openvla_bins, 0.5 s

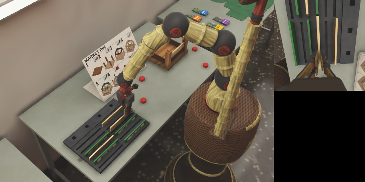R -61 127 1784, 0 66 75, -77 -48 43, 7. Base. Camera 2306, 0 -67 -75

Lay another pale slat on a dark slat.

147 61 116 127 151 153 0 128 128 128
